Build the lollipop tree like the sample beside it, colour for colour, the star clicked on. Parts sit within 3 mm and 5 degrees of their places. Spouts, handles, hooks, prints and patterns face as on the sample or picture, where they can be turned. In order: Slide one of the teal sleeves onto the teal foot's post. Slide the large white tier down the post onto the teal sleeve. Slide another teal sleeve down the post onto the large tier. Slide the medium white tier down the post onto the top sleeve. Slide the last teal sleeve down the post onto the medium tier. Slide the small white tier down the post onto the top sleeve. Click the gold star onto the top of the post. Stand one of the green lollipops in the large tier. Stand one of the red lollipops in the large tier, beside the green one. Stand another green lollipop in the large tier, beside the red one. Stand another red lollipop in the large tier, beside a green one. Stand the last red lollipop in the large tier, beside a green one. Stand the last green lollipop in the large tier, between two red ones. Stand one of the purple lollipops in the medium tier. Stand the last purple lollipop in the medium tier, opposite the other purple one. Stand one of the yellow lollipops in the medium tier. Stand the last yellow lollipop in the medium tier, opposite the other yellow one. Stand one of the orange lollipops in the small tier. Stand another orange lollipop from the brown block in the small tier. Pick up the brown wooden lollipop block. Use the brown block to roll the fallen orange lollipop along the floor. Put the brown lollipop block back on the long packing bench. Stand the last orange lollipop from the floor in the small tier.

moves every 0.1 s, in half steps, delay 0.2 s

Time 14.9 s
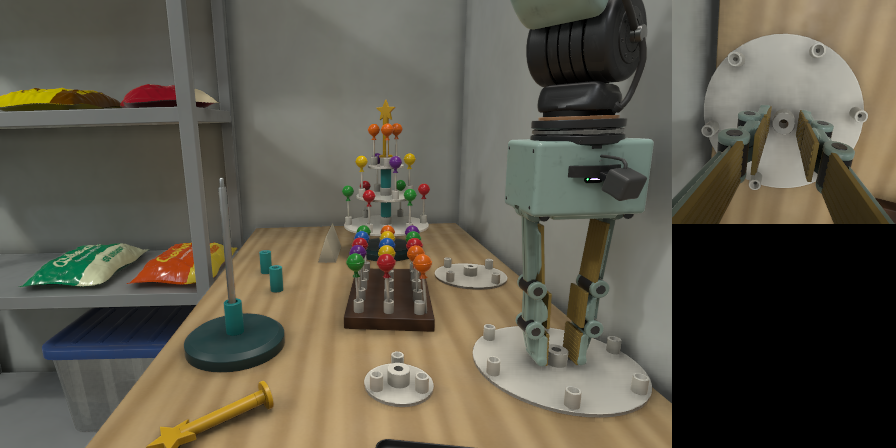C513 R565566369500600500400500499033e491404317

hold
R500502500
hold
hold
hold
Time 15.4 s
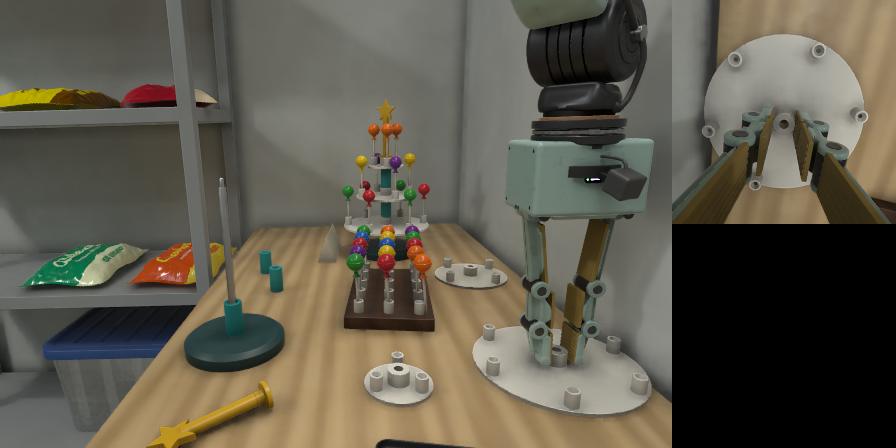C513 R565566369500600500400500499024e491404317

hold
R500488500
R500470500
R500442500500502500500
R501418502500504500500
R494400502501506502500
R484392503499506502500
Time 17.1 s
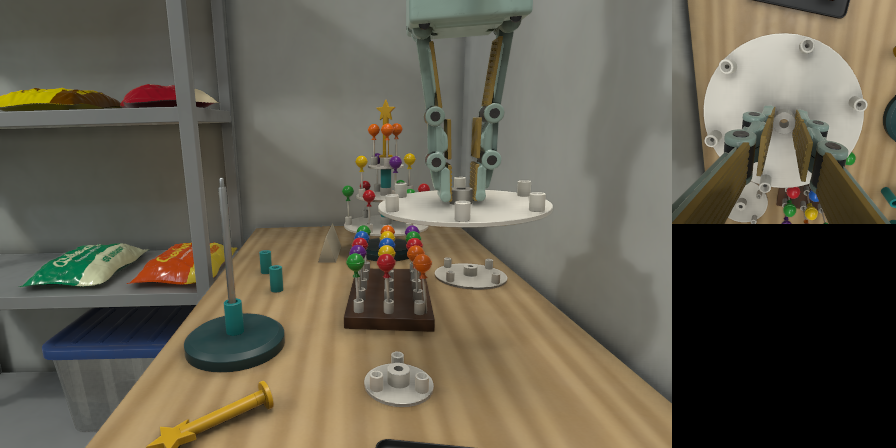C513 R530515375502600501401502512023e461354314

R391470520497506505500
R393468518499506504500
R393468518499504504500
R393468518499504504500
R391470520499506504500
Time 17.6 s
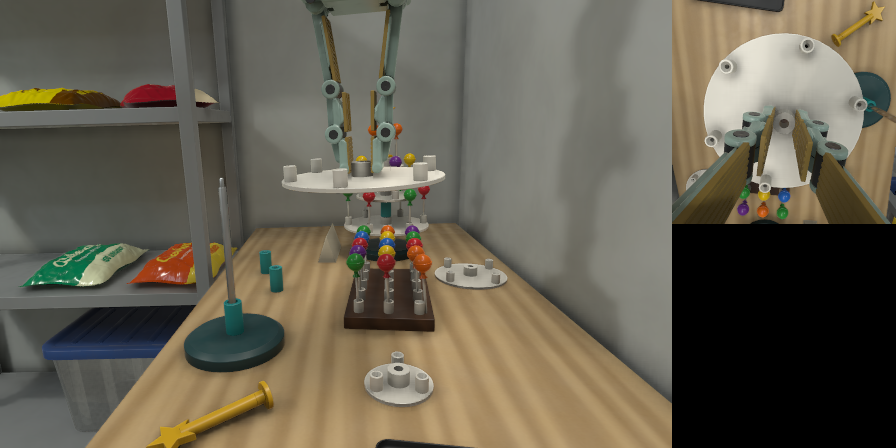C513 R501506380502600501402502518023e443340316

R391474518499506504500
R391480518499506504500
R395488519499506504500
R409504517497506505500
R431518512499504504500
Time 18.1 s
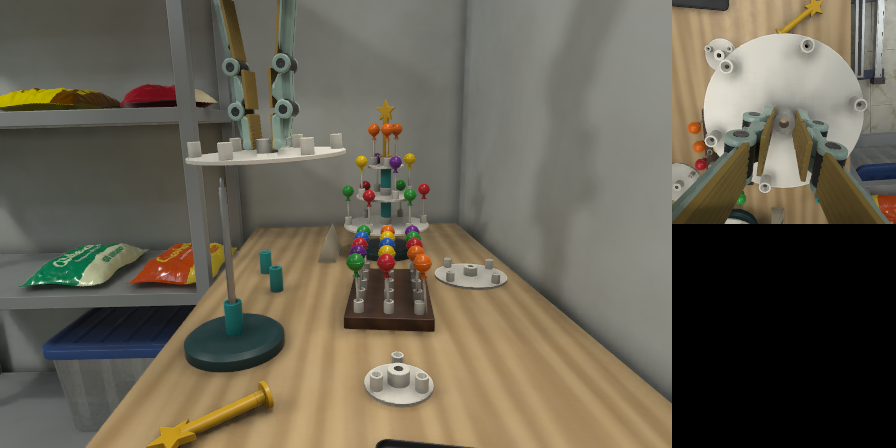C513 R473500385502600501403501524023e425330317

R458526506499504504500
R482524503
R496514501
hold
hold
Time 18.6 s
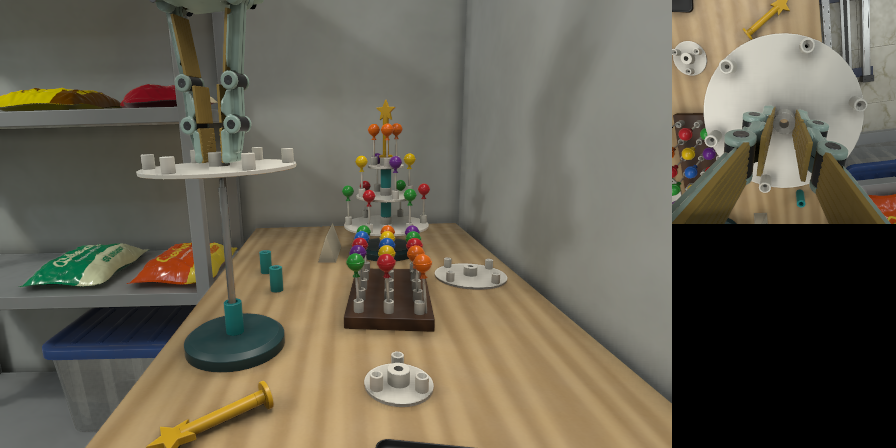C513 R462505387500600500404500526023e422332321

hold
R500510500
R501520502
R502528501
R500528500
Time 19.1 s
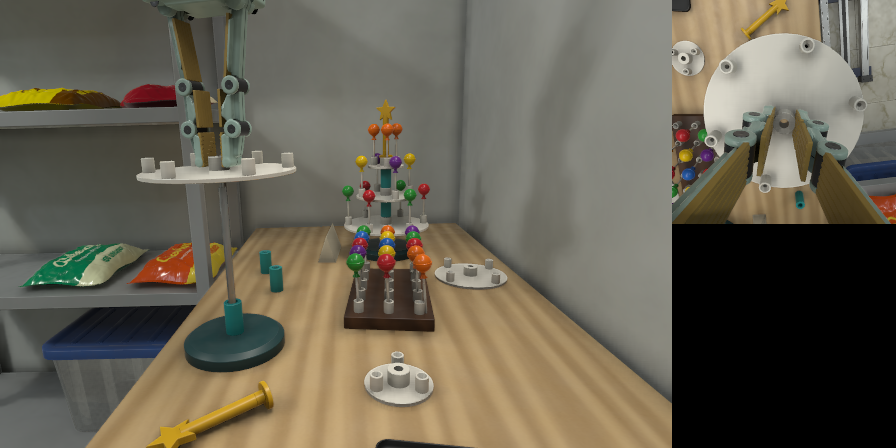C513 R462507387500600500404500526023e423333322

R500532500
R500542500
R500560500
R500574500
R500582500
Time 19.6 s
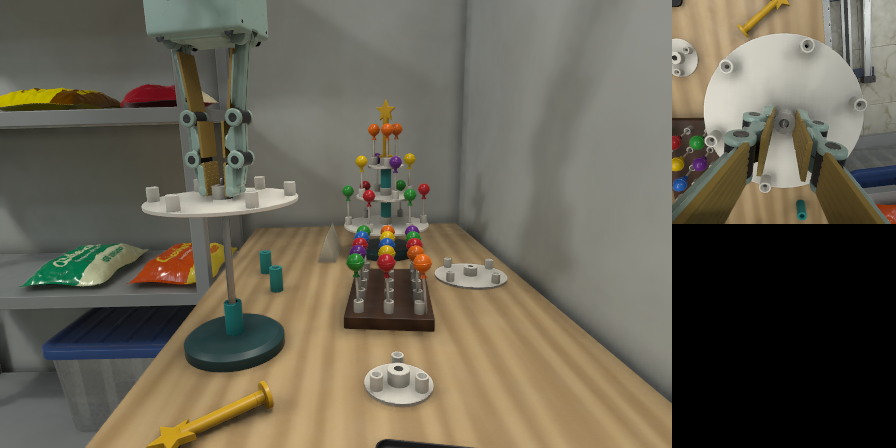C513 R463519387499600500404500526023e426339327

R500582500
R499582498
R499576498
R500564500
R500548500
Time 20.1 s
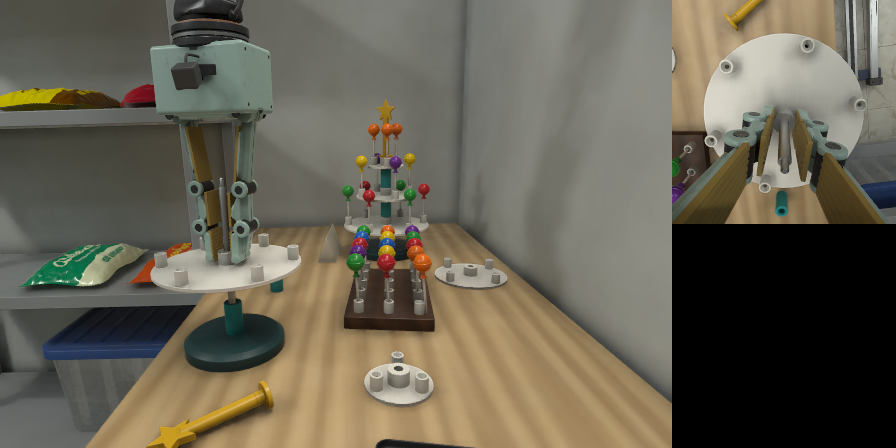C513 R463541387499600499404499526023e433354338

R500532500
R500520500501500498519
R500510500
hold
hold
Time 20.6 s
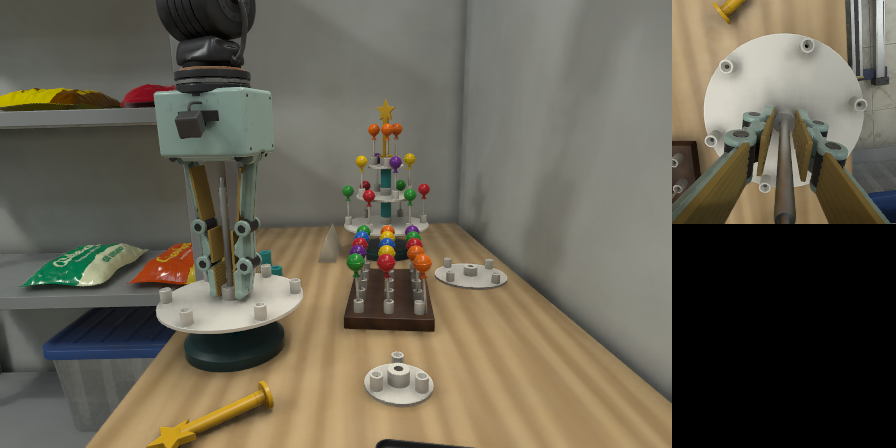C513 R463549387500600500404500526023e435359341

hold
hold
hold
hold
R500500500500500500472
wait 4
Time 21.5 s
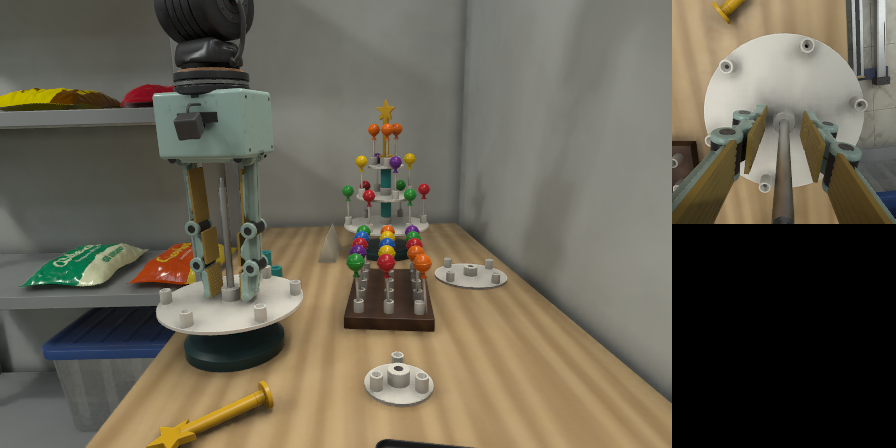C513 R463549387501600500404500526031e434359341

hold
hold
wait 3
R500500500500506500500
R500500500500514500500
R500500500500518500500
